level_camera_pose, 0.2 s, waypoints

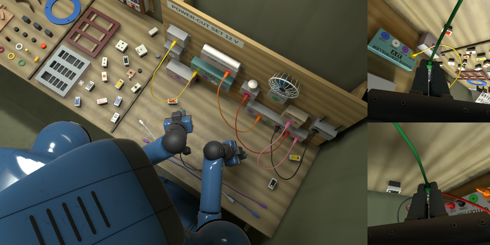R 226 1428 266, 58 81 8, -19 3 98, 10. L -21 1250 388, 8 76 64, -98 17 -8, 10. Base. Camera 1530, -1 96 27, 100 1 0
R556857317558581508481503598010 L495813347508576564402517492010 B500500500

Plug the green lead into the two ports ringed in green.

R560854316556581514471503596000 L506806345517574565402516507000
